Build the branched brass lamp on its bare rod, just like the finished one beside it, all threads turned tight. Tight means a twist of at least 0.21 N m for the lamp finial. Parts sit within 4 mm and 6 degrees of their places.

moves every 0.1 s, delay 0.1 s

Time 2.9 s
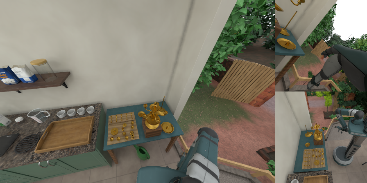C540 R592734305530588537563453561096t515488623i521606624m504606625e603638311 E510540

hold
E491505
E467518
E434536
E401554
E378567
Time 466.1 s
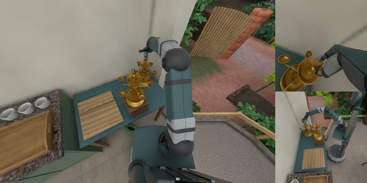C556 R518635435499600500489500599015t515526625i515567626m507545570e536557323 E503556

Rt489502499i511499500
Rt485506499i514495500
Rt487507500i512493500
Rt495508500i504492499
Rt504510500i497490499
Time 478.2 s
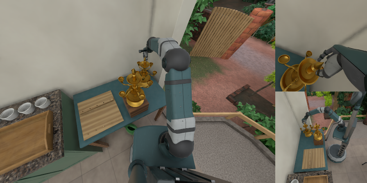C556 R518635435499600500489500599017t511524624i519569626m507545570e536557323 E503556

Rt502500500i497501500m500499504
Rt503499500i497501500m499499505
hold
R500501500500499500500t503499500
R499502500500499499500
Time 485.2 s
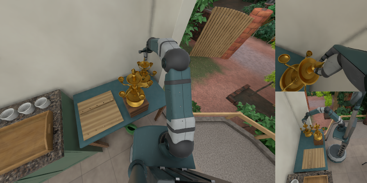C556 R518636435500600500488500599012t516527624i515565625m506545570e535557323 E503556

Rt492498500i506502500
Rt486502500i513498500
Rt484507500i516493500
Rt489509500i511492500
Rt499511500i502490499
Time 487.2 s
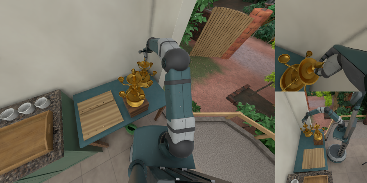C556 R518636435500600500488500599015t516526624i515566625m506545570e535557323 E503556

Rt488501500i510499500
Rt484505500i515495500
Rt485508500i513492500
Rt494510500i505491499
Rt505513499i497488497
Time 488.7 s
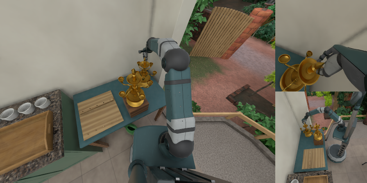C556 R517636435500600500488500599010t508529624i519563625m506545570e535557323 E503556

Rt508499500i498501500
Rt507497500i498504500
Rt506496500i498506500
Rt499497500i500503500
Rt491499500i507501500
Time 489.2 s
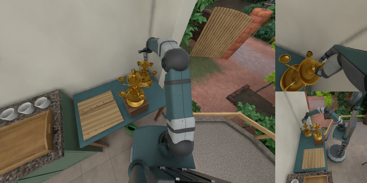C556 R517636435500600500488500599017t516525624i515568625m506545570e535557323 E503556

Rt485503500i513496500
Rt484507500i515493500
Rt491509500i509492500
Rt501512499i500489498
Rt510515498i493485496
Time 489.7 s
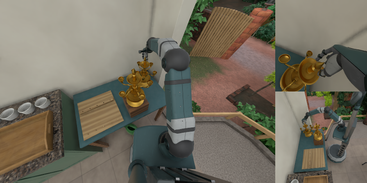C556 R518636435500600500488500599010t499529624i531563626m506545570e535557323 E503556

Rt513515497i492484494
Rt514509499i494488496
Ri494488496
Rt514510498i493488495
Rt515511497i492488494
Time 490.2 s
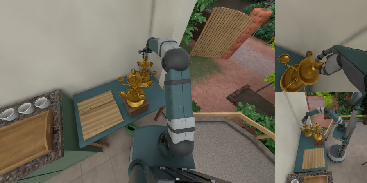C556 R518636435500600500488500599003t502534624i529559626m506545570e535557323 E503556

Rt516511496i492488494
Ri493487494
Rt518514496i494487495
Rt518515496
hold
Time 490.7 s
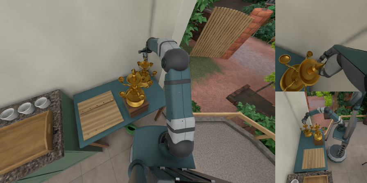C556 R517636435500600500487500599008t503530623i519562625m506545570e535557323 E503556

Rt513497500i496504500
Rt513494500i496507500
Rt509495500
Rt496497500i504503500
Rt488502500i512498500
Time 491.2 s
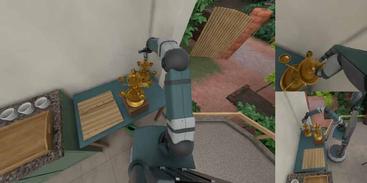C556 R517636435500600500488500599018t515524624i516569625m506545570e535557323 E503556

Rt484506500i516494500
Rt487509500i512492499
Rt496510500i503491499
Rt506514499i495487497
Rt512516498i491484495
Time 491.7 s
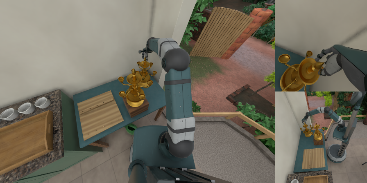C556 R518636435500600500488500599004t499533624i530560625m506545570e535557323 E503556

Rt514510499i493488496
hold
Rt514510498i494488495
Rt515510497i493488495
Rt516511496
Rt517512496i493488494
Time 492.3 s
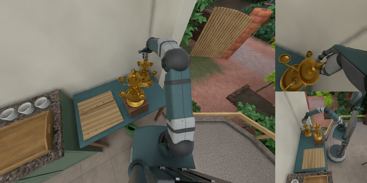C556 R517636435500600500487500599004t501533623i525559625m506545570e535557323 E503556

Rt518513496
Rt519514496i495487495
hold
Rt515513497i498487496
Rt514505499i499495498
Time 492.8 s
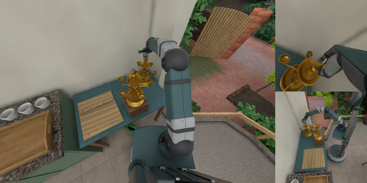C556 R517636435500600500487500599008t503530623i517562625m506545570e535557323 E503556

Rt513496501i498504500
Rt512493501i498506500
Ri499505500
Rt502497500
Rt499499500
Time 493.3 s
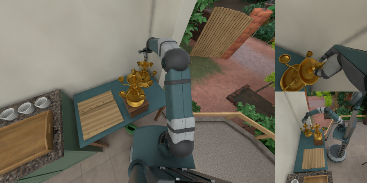C556 R517636435500600500488500599018t516524624i515569625m506545570e535557323 E503556

hold
Rt500501500m500500501
Rt500501500m500500502
Rm500500502
Rt499495501i500505500m500500502
Rm500500502
Rt500496500
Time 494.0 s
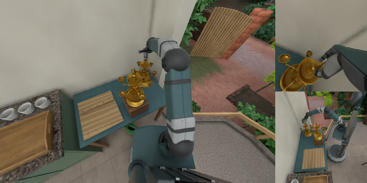C556 R518636435500600500488500599023t515521624i515573625m506544573e535557323 E503556

Rm500499501
Rm500499501
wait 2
R500494500t500495500i500505500
R500487500t500485500i500515500
R500477500
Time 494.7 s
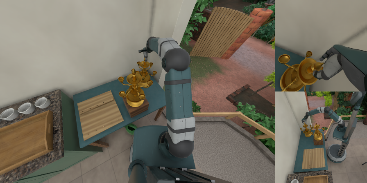C556 R518634435500600500488500599029t515517624i515577625m506543574e535557323 E503556

R500470498t500490500
R501472491
R503477483
R505483468
R507486455
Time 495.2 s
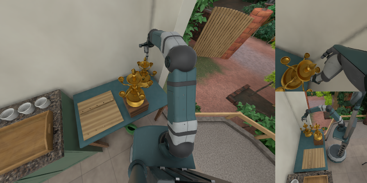C556 R518621430500600501488499599047t515504624i515589625m506543574e536551317 E503556

R508487446
R509487443
R508490449
R507492458
R505495472
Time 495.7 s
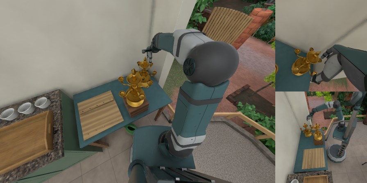C556 R522615402500600501488499599047t515504624i515589625m506543574e539535293 E503556

R503497483
R501499493
hold
R500500500
hold
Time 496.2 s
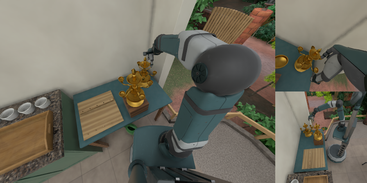C556 R523613396500600500488500599047t515504624i515589625m506543574e540532284 E503556

hold
hold
hold
hold
hold
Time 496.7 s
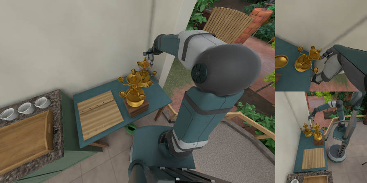C556 R523613396500600500488500599047t515504624i515589625m506543574e540532284 E503556

hold
hold
hold
hold
hold
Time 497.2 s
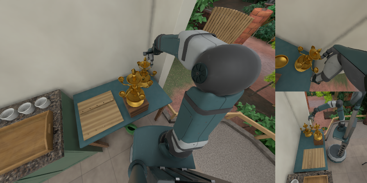C556 R523613396500600500488500599047t515504624i515589625m506543574e540532284 E503556

done
